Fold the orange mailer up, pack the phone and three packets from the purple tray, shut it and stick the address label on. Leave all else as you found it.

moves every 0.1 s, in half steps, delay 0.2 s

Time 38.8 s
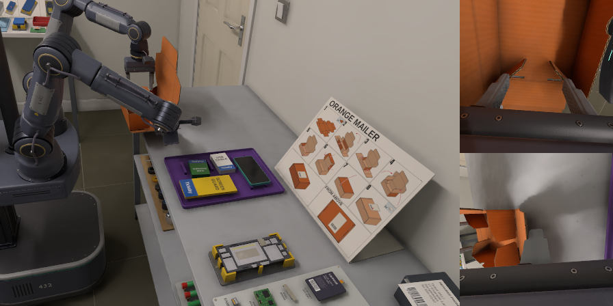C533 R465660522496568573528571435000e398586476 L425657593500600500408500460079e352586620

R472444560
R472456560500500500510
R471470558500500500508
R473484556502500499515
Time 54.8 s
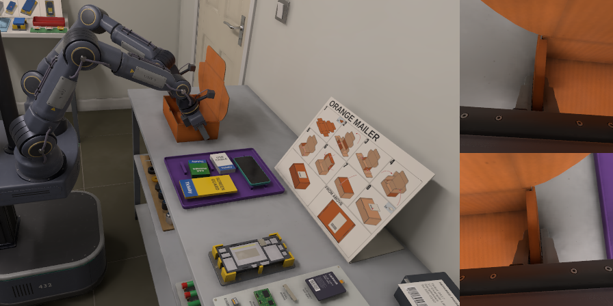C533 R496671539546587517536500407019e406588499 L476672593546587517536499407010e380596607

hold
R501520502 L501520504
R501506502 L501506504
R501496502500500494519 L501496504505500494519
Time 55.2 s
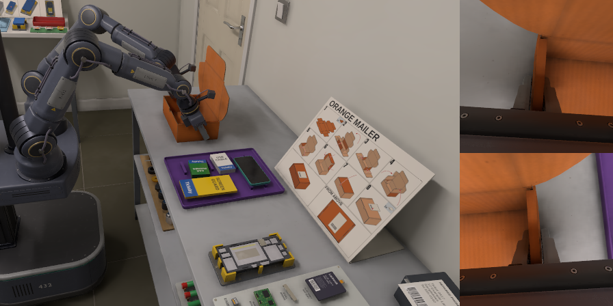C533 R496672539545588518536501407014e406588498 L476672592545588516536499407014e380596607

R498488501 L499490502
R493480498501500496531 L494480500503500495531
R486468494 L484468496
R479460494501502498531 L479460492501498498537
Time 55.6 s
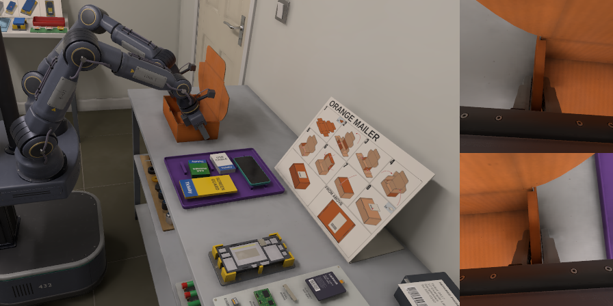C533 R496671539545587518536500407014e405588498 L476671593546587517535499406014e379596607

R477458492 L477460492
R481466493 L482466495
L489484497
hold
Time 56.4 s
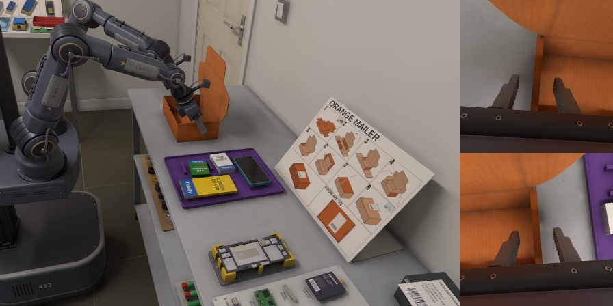C533 R492662537547587518535500406050e398584494 L472662591547587518536500407051e373591607

L499500502
hold
hold
hold
R498480501 L496470501
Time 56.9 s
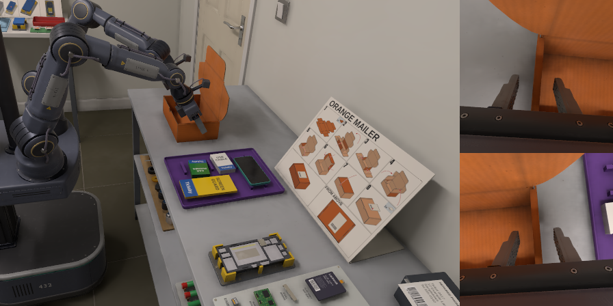C533 R492662537547587518535500406050e398584494 L472662591547587518536500407051e373591607

R498458499500500500504 L491440505501500502500
R491434490497500505500 L467420522498502507500
R484424475495500512514 L441424546495502512500
R471430452492500521500 L418438568492500517500
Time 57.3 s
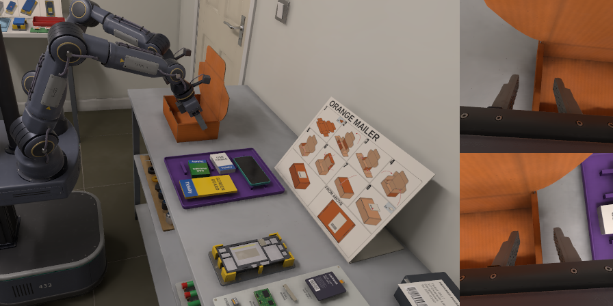C533 R492656537546587518535500406050e397583493 L471654592546587518536500407051e371590607

R461442430488500531514 L403452576492500521500
R454454420485500536500 L400462577492502521500
R453456418485500536510 L396462580492502521500
R453456418485500536500 L398462580492502521500
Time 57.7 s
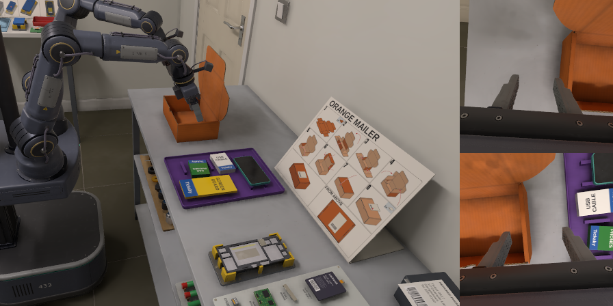C533 R485643526531594512535500406075e395583489 L454642606535593513535500406051e359586614

R456458419485502536505 L398460580492500523500
R463466436488502529500 L415468565493500519500
R471474452492500523500 L430474554496500516500
R484486475495500512500 L460486528
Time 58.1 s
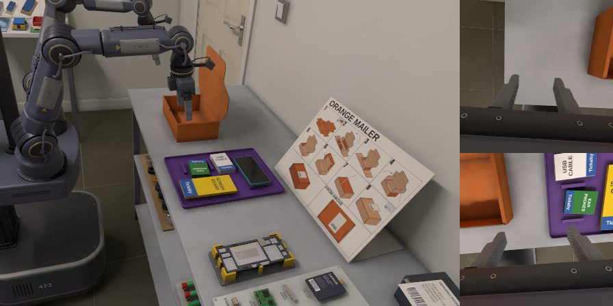C533 R477635512511599504535500406090e396583488 L437635620524597508534499406051e345583619

R495496491497500505500 L486494510499500504500
hold
R498500499
R498500499
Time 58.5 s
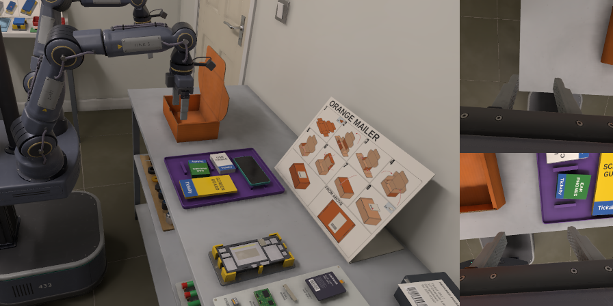C533 R474631506500600500535500406090e398584488 L428632627517598506534500406051e340583620

B505493500
B514481501
B523468502
B530458503
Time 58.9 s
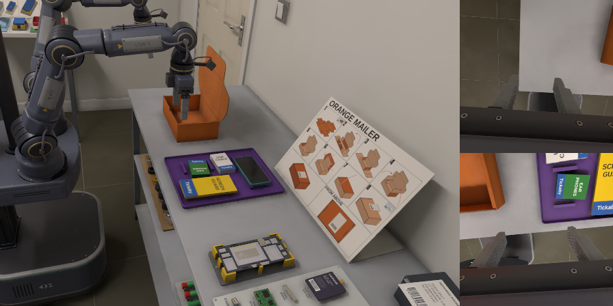C533 R474631506500600500535500406090e399584487 L428632627517598506534500406051e341583620

B533454503
B533454503
B529460503
B522470502
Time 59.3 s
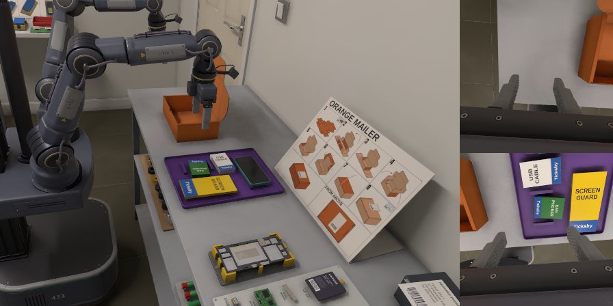C533 R493632494500600500536500407090e415584477 L446632615516598506535500406051e356583609

B513483501
hold
hold
hold
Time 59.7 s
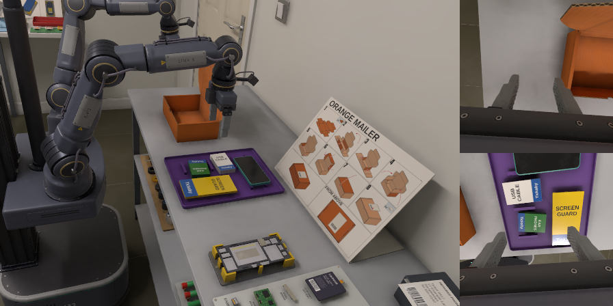C533 R504632487500600500536500407090e428584469 L457632608516598506535500406051e369583600

hold
hold
hold
hold
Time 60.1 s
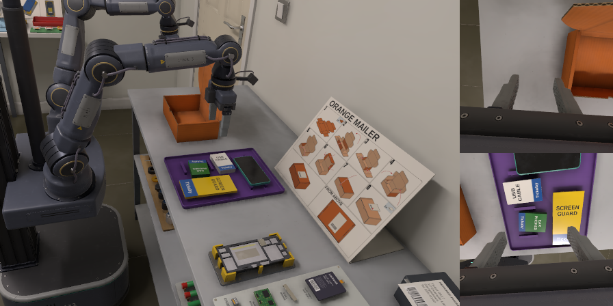C533 R504632488500600500536500407090e429584469 L457632608516598506535500406051e369583600

R512508499500478500500
R529520498498454501500
R543530498497434503500
R549532496497426503500
R551536496499420502500
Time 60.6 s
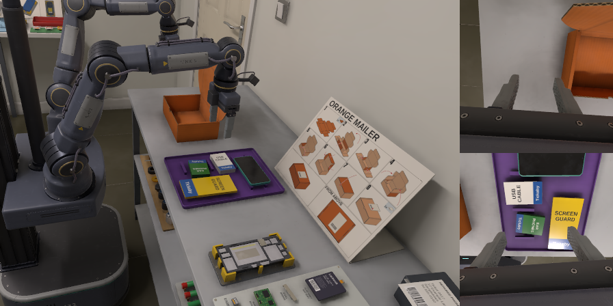C533 R506633487500600500545500411090e432585470 L457632608516598506535500406051e369583600

R551536498498418501500
R553536497498418501500
R553534497498418501500
R553534495496418501500
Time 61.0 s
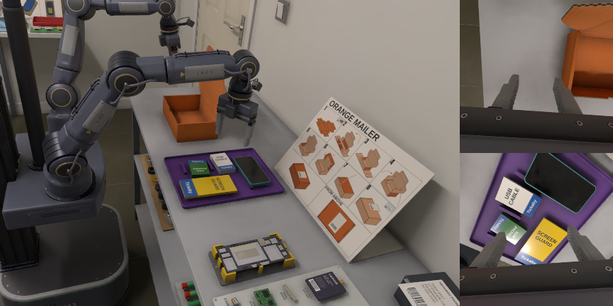C533 R518641487498600497588500453090e442592472 L457632608516598506535500406051e369583600

R551534498496420501500
R545532497498430501500
R537526498500444500500
R520512498500466500500
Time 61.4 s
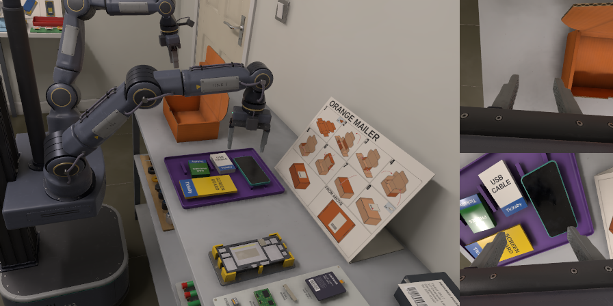C533 R529648486499600494600502509090e453601474 L457632608516598506535500406051e369583600

hold
hold
hold
R501522510504500499500
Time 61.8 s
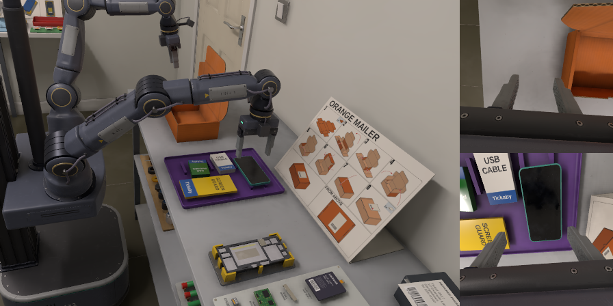C533 R534652486500600494594502535090e458606475 L457632608516598506535500406051e369583600

R504548520506496500500
R507570523508496500500
R506572521508496500500
R501562512
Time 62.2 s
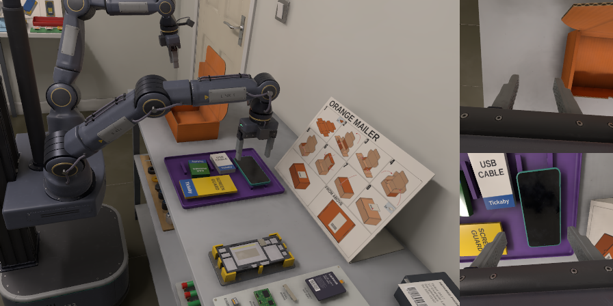C533 R535657488500600496593501536090e458606475 L457632608516598506535500406051e369583600

R499546504
R498524499
hold
hold
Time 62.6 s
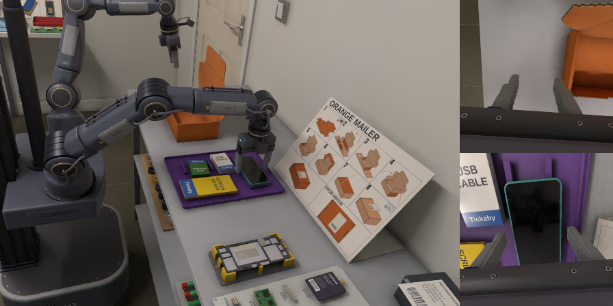C533 R536669490500600500592500538090e459608474 L457632608516598506535500406051e369583600

R500496500500500500460
R500498500500500500460
R498498501500500500460
R498498499500500500460
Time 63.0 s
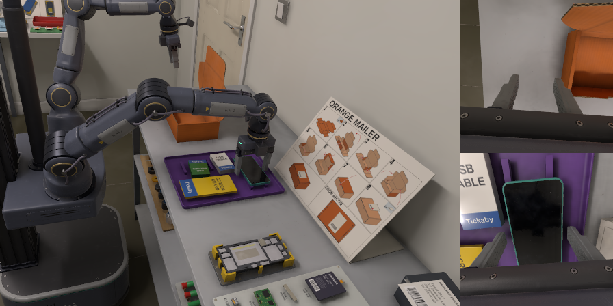C533 R536671490500600500592500538090e459608473 L457632608516598506535500406051e369583600

R498498499500500500460
R498498499500500500490
R498494501500500500490
R498478501500500500490
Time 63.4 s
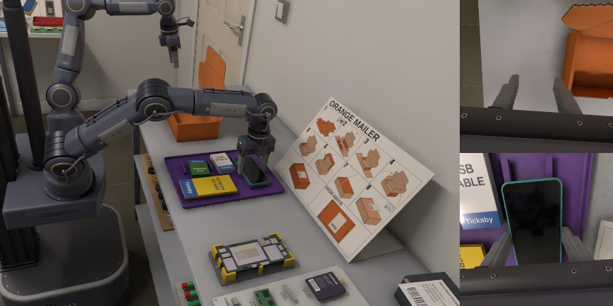C533 R536671490500600500592500538072e459608473 L457632608516598506535500406051e369583600

R496456499
R489428499
R485412498
R485420500
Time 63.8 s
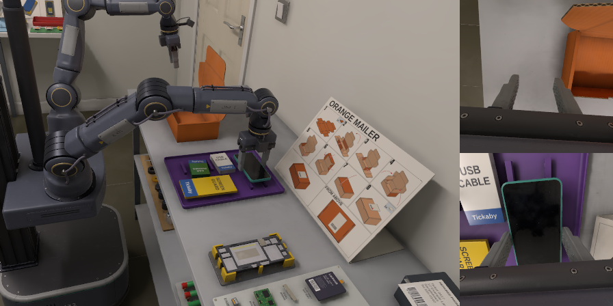C533 R535665490500600500593500538072e459607474 L457632608516598506535500406051e369583600

R489440499
R493468498500500500500
R496486499
hold
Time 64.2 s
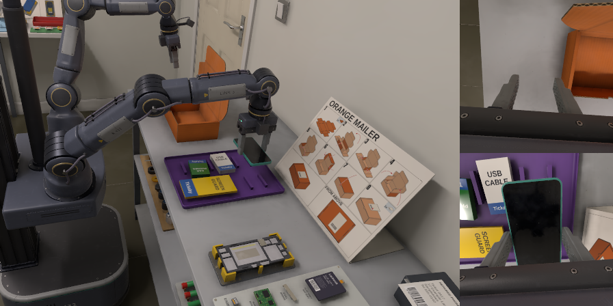C533 R533652490500600500592500538072e457606475 L457632608516598506535500406051e369583600

R498498501
hold
hold
R498498499
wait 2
R469498507
R436498515
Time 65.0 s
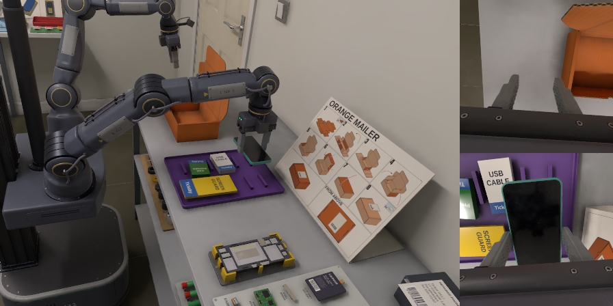C533 R533650490500600500592500538072e457605475 L457632608516598506535500406051e369583600

R399494525
R383496534
R381498556500502500500
R391498576
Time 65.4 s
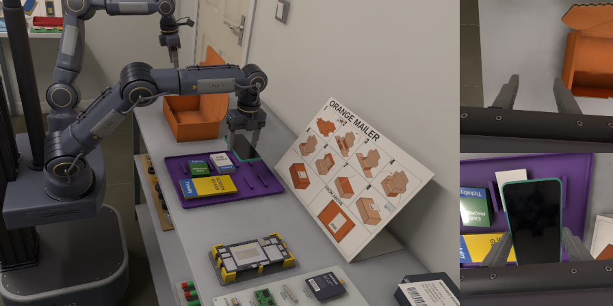C533 R522651493500600500593500538072e447595471 L457632608516598506535500406051e369583600

R410498599
R427498613
R443498619501502502500
R447498624
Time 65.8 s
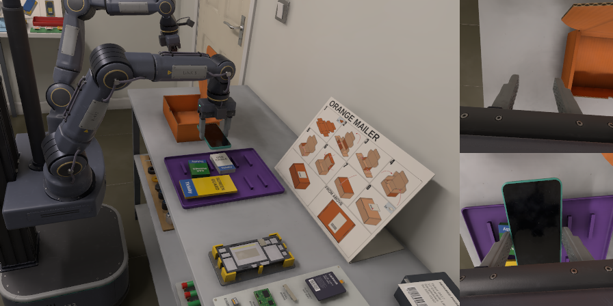C533 R501651508501600500593499537072e433586469 L457632608516598506535500406051e369583600

R447498626
R449498623e504508572
R449498623
R450504621502502499500
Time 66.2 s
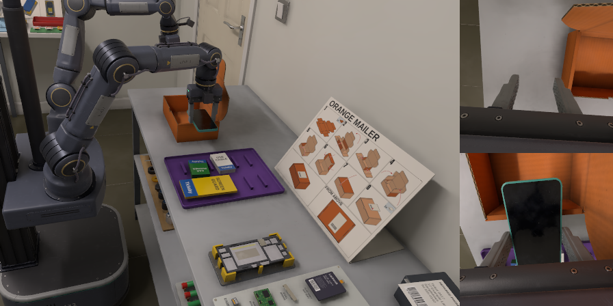C533 R490651533500600500593500536072e434586479 L457632609516598506535500406051e369583600

R459530602
R470560575
R483584540
R493590512
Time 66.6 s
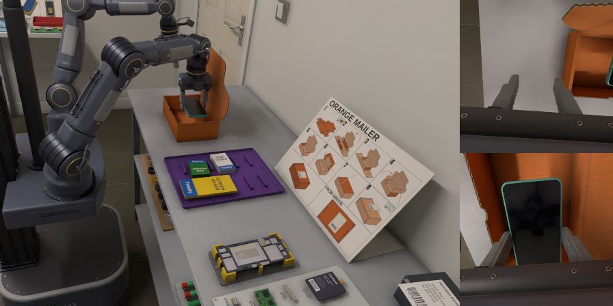C533 R481653557500600500594500535072e434589494 L457632609516598506535500406051e369583600

R499576498500500500500
R501552496500500500510
R499524496
hold
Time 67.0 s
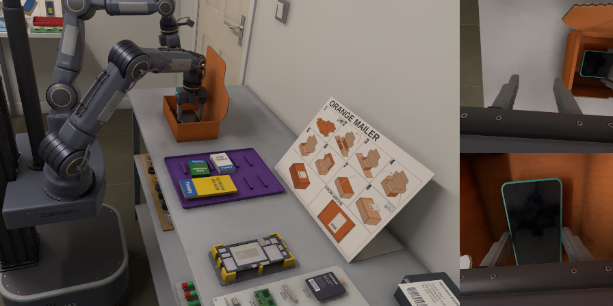C533 R479669563500600500594500535072e437593499 L457632609516598506535500406051e369583600

R499500498
hold
hold
hold
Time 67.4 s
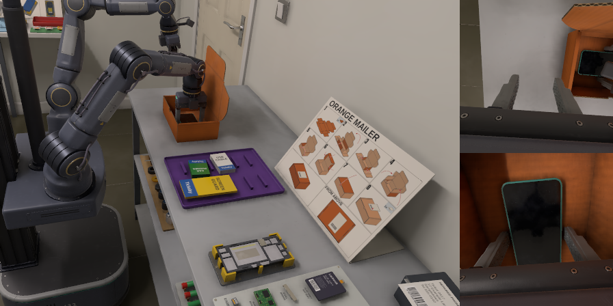C533 R479674563500600500594500535082e438593499 L457632609516598506535500406051e369583600

hold
R499470498
R499438498
R499400496
R500388485500506500500
R507412446500524500500
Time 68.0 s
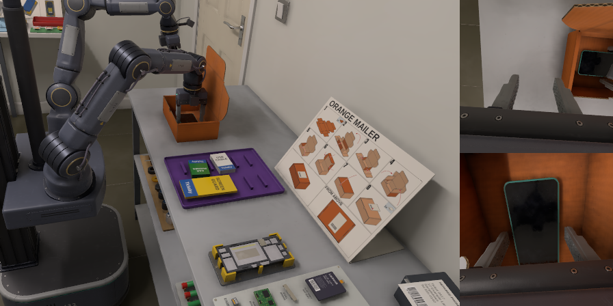C533 R479670563500600500594500535082e437592499 L457632609516598506535500406051e369583600

R514454404500544500504
R520484375500554500500
R520496367502558499506
R518502370502558499500
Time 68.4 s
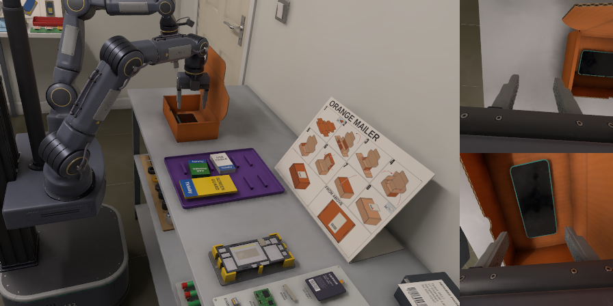C533 R480651553500600500598500520082e433587491 L457632609516598506535500406051e369583600

R518502370500560500500
R520500367500560500500
R521502373500556500505
R521502371500558500500
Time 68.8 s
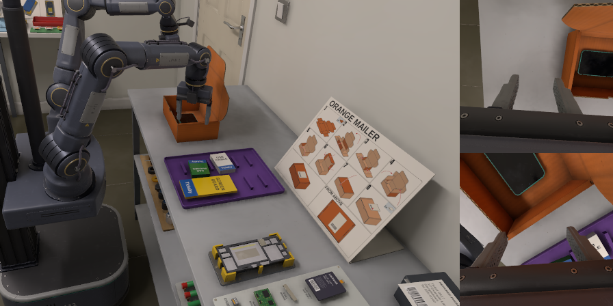C533 R484651526501600501598499478088e426582473 L457632609516598506535500406051e369583600

R520502369500558500500
R520500367500558500500
R519502372500558500504
R520502369500560500500
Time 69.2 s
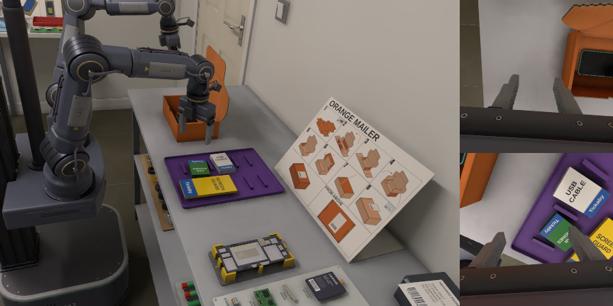C533 R488652503501600501583500445093e419581462 L457632609516598506535500406051e369583600

R520502375500556500500
R517500387500550500500
R513500409500540500500
R506500448500522500500
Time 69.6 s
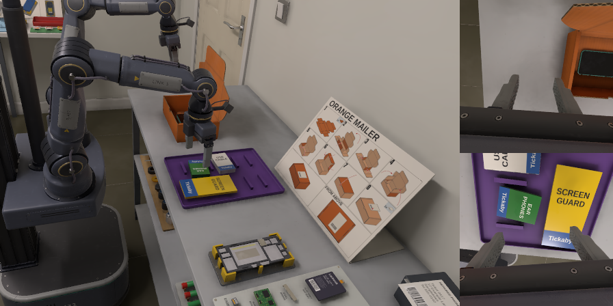C533 R492652473502600501550500413097e415581455 L457632608516598506535500406051e369583600

R501500481500508500500
hold
R499498502
hold
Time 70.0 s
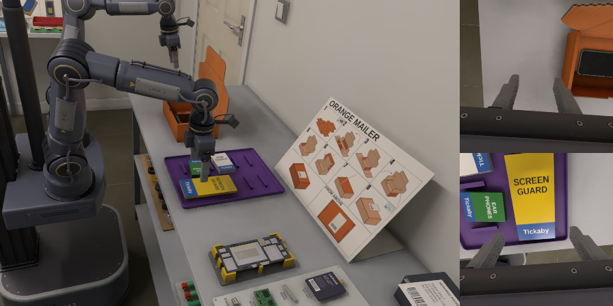C533 R493653461502600502533501406097e415582454 L457632608516598506535500406051e369583600

hold
hold
R499498502
hold
hold
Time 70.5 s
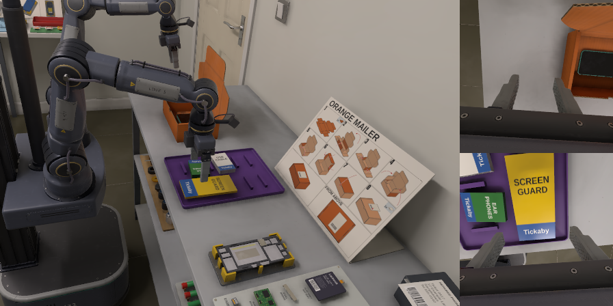C533 R494653461502600501533501406097e415582454 L457632608516598506535500406051e369583600

hold
R507522502
R514546504498500501500
R514566506497500503500
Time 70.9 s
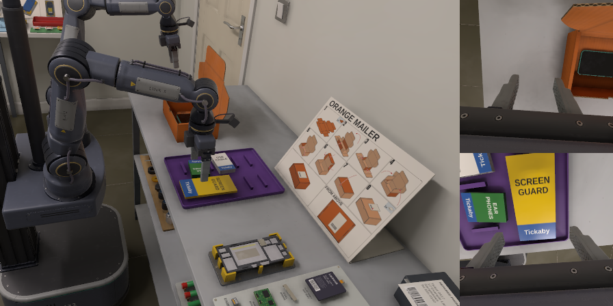C533 R494653461502600501533501406097e415582454 L457632608516598506535500406051e369583600

R512568505e534508525
R507560502
R502544501
R498524501
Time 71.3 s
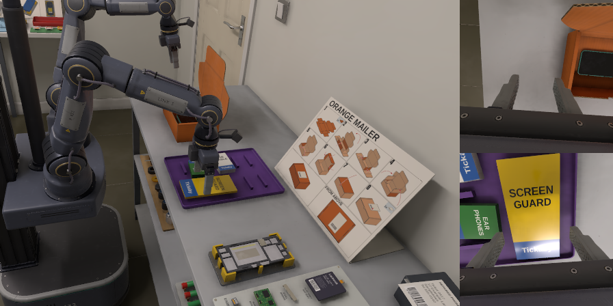C533 R497665462500600500533500406097e422583458 L457632608516598506535500406051e369583600

R498508501
hold
R498498499500500500460
R498498501500500500460
R498498501500500500460
hold
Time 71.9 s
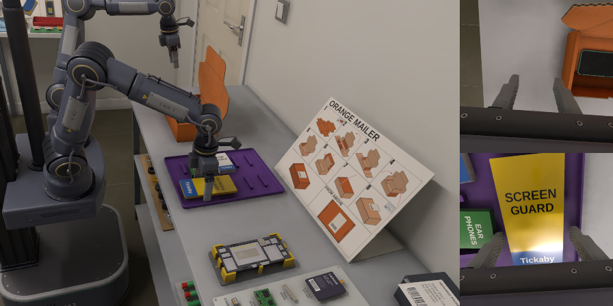C533 R497671462500600500533500406097e424583459 L457632608516598506535500406051e369583600

R498498499500500500460
R498498499500500500460
R498494501500500500490
R498478501500500500490
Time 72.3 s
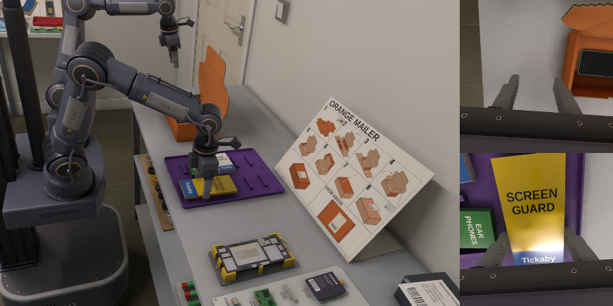C533 R497671462500600500533500406079e424583459 L457632608516598506535500406051e369583600

R500456500500500500490
R500430500
R498416501
R498420499
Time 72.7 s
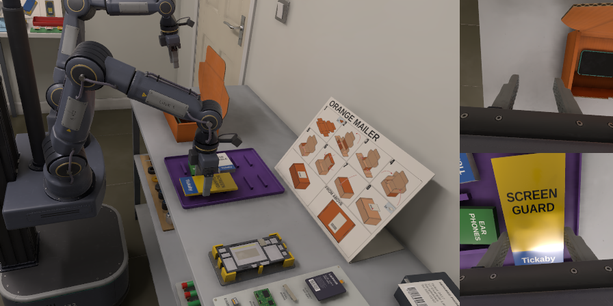C533 R497667462500600500533500406078e423583459 L457632608516598506535500406051e369583600

R498438499
R498468501
hold
hold
